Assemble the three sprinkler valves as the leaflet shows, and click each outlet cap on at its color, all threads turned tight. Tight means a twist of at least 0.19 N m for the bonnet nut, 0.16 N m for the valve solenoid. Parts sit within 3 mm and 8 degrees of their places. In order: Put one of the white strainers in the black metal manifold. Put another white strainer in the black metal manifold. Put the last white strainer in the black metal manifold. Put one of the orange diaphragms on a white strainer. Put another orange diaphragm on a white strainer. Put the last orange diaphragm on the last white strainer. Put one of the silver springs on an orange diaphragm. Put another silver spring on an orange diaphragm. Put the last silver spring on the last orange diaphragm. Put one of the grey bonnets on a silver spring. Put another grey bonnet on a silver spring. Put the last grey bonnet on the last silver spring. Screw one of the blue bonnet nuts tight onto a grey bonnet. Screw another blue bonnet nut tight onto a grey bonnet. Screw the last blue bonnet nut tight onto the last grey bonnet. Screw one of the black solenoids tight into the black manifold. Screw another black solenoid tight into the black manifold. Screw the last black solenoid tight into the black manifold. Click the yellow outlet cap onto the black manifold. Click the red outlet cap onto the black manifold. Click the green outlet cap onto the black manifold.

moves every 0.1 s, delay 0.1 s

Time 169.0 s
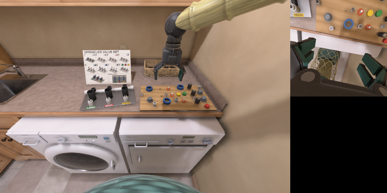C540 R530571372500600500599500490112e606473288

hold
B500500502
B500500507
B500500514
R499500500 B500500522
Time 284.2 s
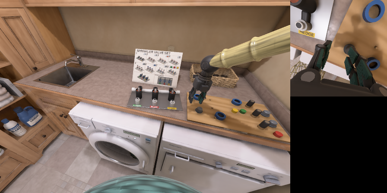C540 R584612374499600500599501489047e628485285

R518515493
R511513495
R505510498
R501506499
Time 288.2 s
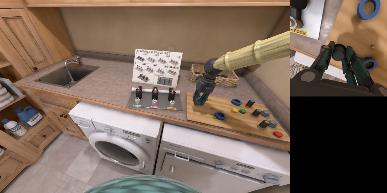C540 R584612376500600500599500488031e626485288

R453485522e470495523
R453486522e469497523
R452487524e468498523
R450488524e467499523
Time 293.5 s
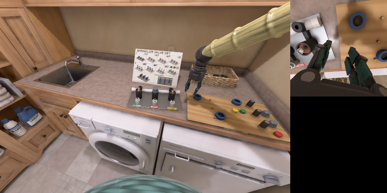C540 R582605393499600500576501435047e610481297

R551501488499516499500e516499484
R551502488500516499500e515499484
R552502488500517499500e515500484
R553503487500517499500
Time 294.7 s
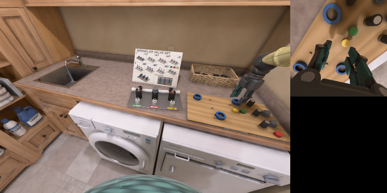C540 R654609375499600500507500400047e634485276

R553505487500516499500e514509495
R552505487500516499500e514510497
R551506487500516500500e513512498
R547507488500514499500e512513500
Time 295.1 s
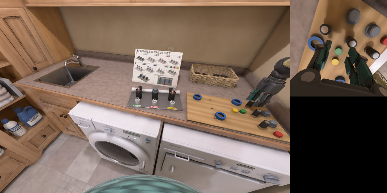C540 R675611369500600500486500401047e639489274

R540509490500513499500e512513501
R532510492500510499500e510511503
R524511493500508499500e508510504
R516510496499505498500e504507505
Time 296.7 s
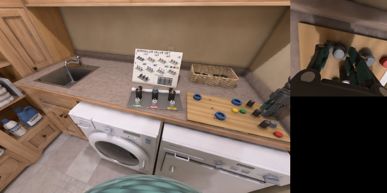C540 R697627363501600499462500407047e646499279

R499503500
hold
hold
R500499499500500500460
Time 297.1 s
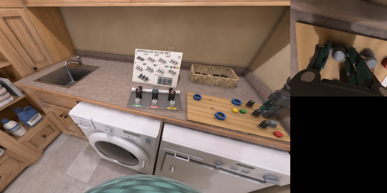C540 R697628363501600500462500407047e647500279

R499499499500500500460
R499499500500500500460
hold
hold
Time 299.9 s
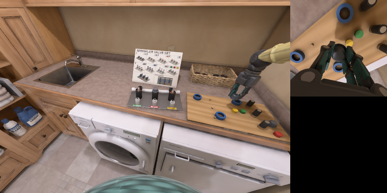C540 R642605380501600500542499409031e632485278

R447497513500479501500e491499512
R447497512500480501500e489498513
R447497512500482501500e487499514
R447497512500483501500e486499515
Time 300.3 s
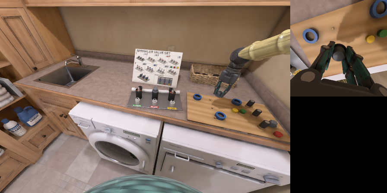C540 R619605386500600500568499426031e627484283

R447497513500484500500e485499517
R447497513500484500500
R447497513500484501500
R448497513501485501500e483501518
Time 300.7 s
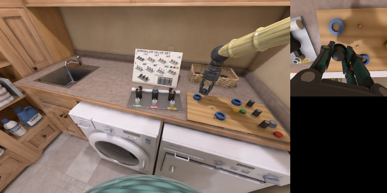C540 R593603392501600499585499448031e618483293

R448497513501485501500e482502519
R448497513500485501500e481503519
R449497513500486501500e480504520
R451498512500486501500e481504519
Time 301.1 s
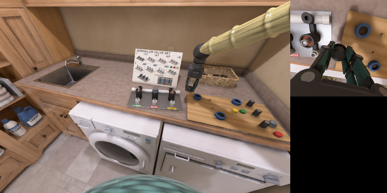C540 R574602397500600500594500466031e611483300

R457499510500488500500e482504517
R464499509501490500500
R471501507501492501500
R477501505500493501500
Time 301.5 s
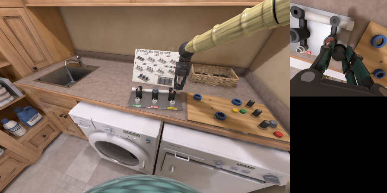C540 R555602402500600500599500483031e601485308

R484502504500495500500
R491502503500497500500
R496501501
hold
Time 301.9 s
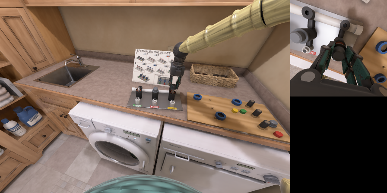C540 R550603403500600500599500489031e599486311

hold
hold
R499500500
hold
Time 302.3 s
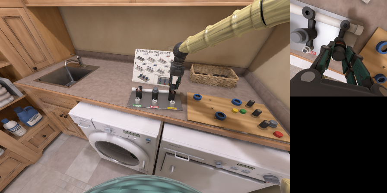C540 R550603403500600500599500489031e599486311

R500500500
hold
R501500500
R500500500
R499501500
R500505500
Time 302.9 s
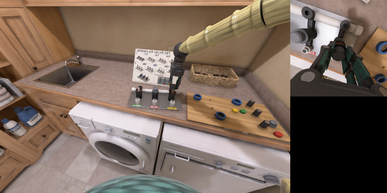C540 R551603403500600500599500488031e599486311

R501509500
R501511500e503505504
R501512500
R500512500
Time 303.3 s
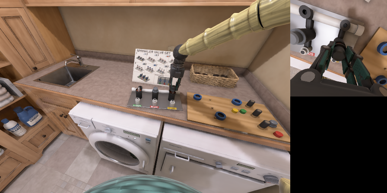C540 R551606403500600500599500488031e599488312

R499512500
R499509499
R500507499
hold
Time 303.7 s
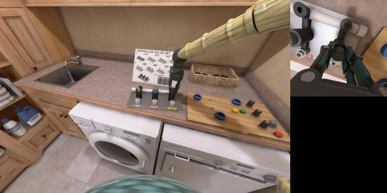C540 R551612403500600500599500489031e599489314

R500501500
hold
hold
R500501500500500500511
hold
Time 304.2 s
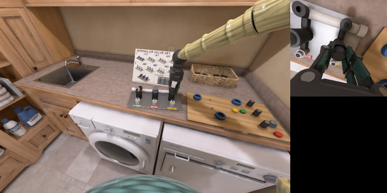C540 R551612403500600500599500489031e599489314

hold
R499500500
R499496500
R500488500
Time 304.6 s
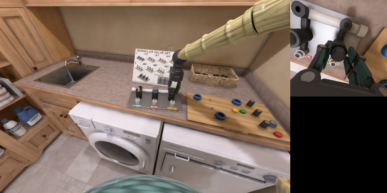C540 R551612403500600500599500489042e598490315

R501481499
R502477498500501500500e506493490
R511478495500504500505
R524481491500507500500
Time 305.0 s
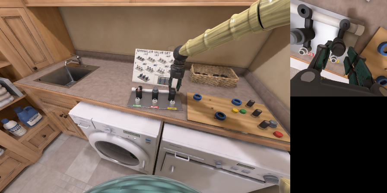C540 R551605403500600500599500488042e600487311

R537486484500511500500
R545492480500513500500e524491472
R549496478499515500500e526493472
R551499478499515500500e524494472
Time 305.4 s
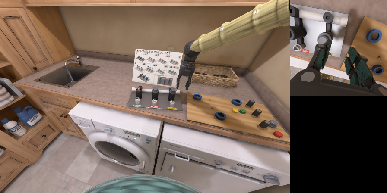C540 R566599397500600501596500473047e608482301

R551500479500515499500e522494472
R550500479500515499500
R550501478499515500500
R551502478499515500500e519497474
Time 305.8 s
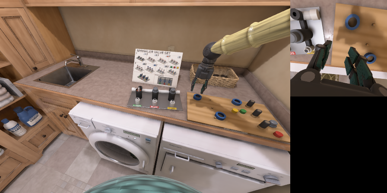C540 R591599386500600501586501450047e620480286

R551502478500515499500e518498474
R550503478500515499500e516499475
R549503479499515499500e515500478
R549504480499515499500e514501479
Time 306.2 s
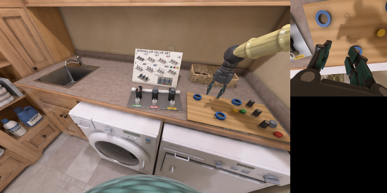C540 R613601377499600501573501431047e628480274

R550505480500515499500e513501479
R551505479500515499500e513502480
R550504479500515499500e512502481
R549506479499515499500e512503483
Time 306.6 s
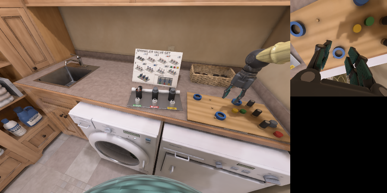C540 R634603367499600500556501417047e635481265

R550507479499515499500e511504485
R550508479500515499500e511504486
R550508479500515499500e511505486
R550508479500515499500e510506488
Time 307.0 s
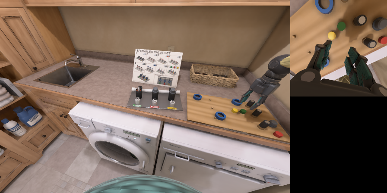C540 R653606359499600500538501408047e639483259

R548509479499514499500e510507490
R547510480499514499500e510508492
R542511482500513499500e510508495
R537513484500511499500e509508497
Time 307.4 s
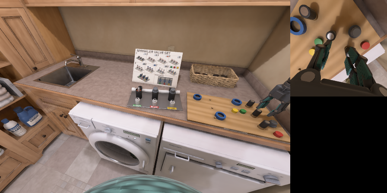C540 R675610350500600500517500401047e645486254

R529513487500509499500e508508500
R520514491500506499500
R512512495500504499500
R506509497
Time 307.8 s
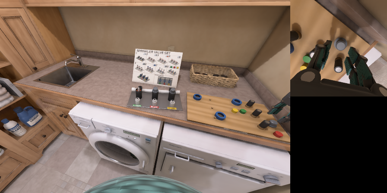C540 R688617344500600500503500400047e649491253

R502505499
hold
R499500500
hold
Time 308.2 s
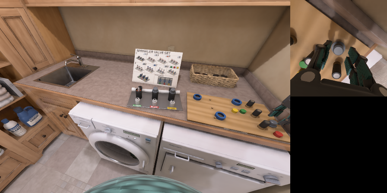C540 R690619343500600500502500400047e650491254

R499499500
hold
hold
R498498500
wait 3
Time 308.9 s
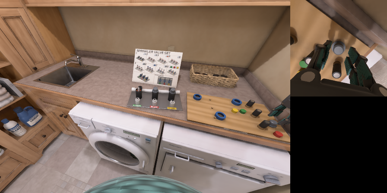C540 R690619343501600500502500400047e649491254

R499506500
R499513500
R499517500
R499517500e506509505
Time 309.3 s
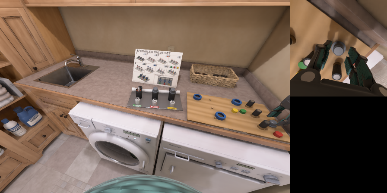C540 R689623343500600500502500400047e650493256

R499513500
R499508499
R499503499
hold
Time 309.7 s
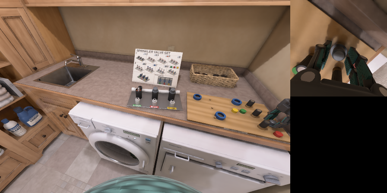C540 R689627344500600500502500400047e651495257

hold
R499500500500500500460
R499500500500500500460
R499499500500500500460
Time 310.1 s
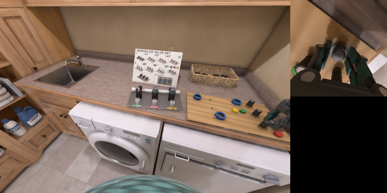C540 R689628343500600500502500400037e652495257

R499499500500500500469
hold
hold
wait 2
R499492499
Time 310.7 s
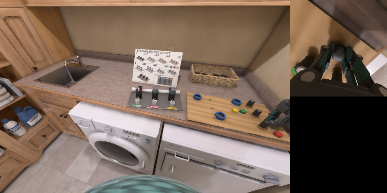C540 R689628343500600500502500400031e652495257

R499484500
R497476500
R493472502500499500500e493489491
R480472508500496500500e491488494
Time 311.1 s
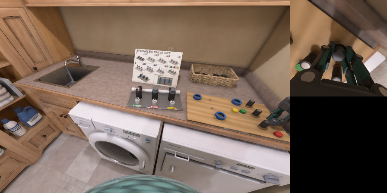C540 R689622343500600500502500400031e650492255

R467476513499493500500e487486500
R457481517499490500500
R452485518500489501500
R449488518500488501500e487490508
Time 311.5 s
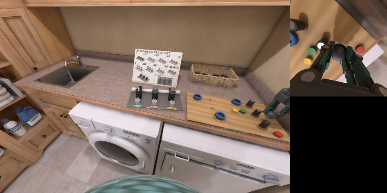C540 R677612349501600500511500401031e644486255

R450490519500488500500e488492510
R450492520500489500500e488493512
R448493521500488501500
R448493520500488501500
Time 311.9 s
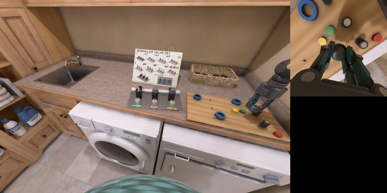C540 R655608357501600499528499404031e638482260

R448494519501488501500e486494515
R449493519501488501500e488496515
R449494518500488501500e487496516
R449494518500489501500e485496517
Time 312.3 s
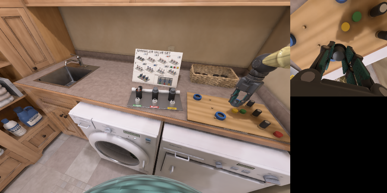C540 R633605366501600500546500411031e631479267

R448494518500489501500e484497518
R447493517500488501500e484497518
R448494516501488500500e484497518
R448495515501488500500e483498518
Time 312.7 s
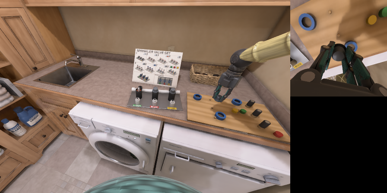C540 R608602374501600499562499422031e621476278

R447494515500488501500e482498518
R447495514500488501500e481499520
R448496515500489501500e480499520
R448497515500489501500e479501522
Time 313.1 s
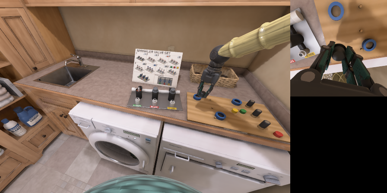C540 R588600380501600500574499433031e614475284

R448497515500490501500e478502522
R448498515500490501500e477502522
R448499515501490501500e476503523
R447500516501490500500e475505523
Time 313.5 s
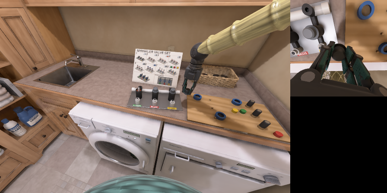C540 R566599387500600499584499445031e604476294

R447500516500491500500
R448500516500491501500
R448500516500491501500e473507523
R448501516501491501500e473509523
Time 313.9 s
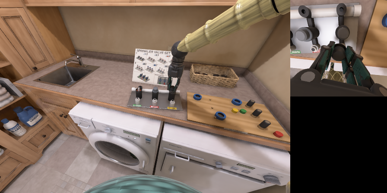C540 R540599395500600499591499459031e588479307

R448502516501491501500e471510523
R448502516501491500500e470511522
R449502516500492500500
R450502515500492501500
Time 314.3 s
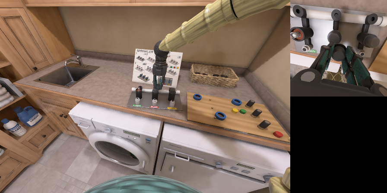C540 R520600401501600500595499470031e578482315

R452502514501492501500
R458503513501493501500e474514516
R464503511500494500500e479514515
R471503509500495500500
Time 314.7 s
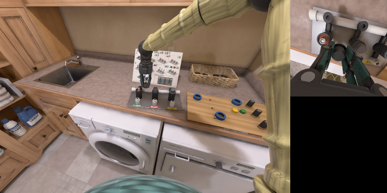C540 R500601407500600500598500481031e565488323

R478503507501496501500
R485503504501497501500
R491502502
R496502501
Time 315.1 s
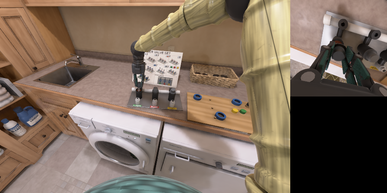C540 R490602410500600500599500488031e558492327

hold
hold
hold
hold
hold
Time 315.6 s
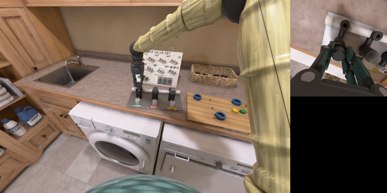C540 R489603411500600500599500488031e557492327

R501501500
hold
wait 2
R499504500
R499509500
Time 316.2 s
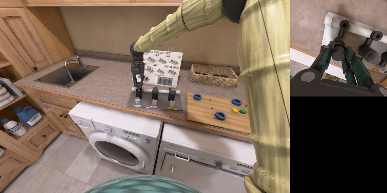C540 R489603411500600500599500488031e558493327

R499512500
R500511500
R500510499
R500510499
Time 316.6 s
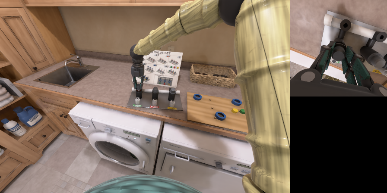C540 R489608411500600500599500488031e557494329

R500509500
R500507501e501505504
R500504500e502504503
hold
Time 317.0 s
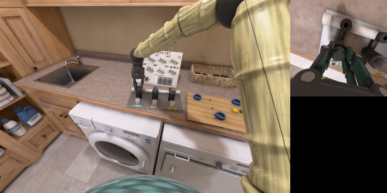C540 R489612411500600500599500488031e556496330

hold
R500501500500500500511
hold
hold
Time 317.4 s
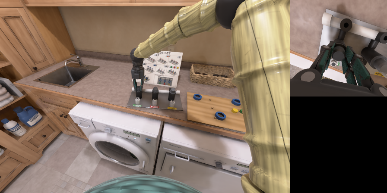C540 R489612411500600500599500488033e557496330

hold
R500495499
R500488499
R501480499500499500500
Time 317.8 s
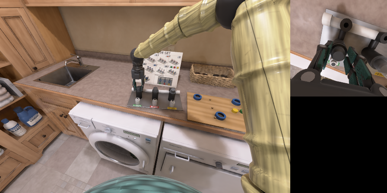C540 R489611411500600500599500488042e557496330

R504475498
R514475495500495500528
R529480489499490500500e532488488
R542486484499487500500e544489486
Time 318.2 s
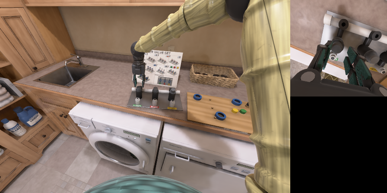C540 R492602410500600501600500492045e560491326

R549491482500485500500e549491483
R551495480500484500500e551494482
R551497480500483500500e551496481
R552499480499483499500e550498481
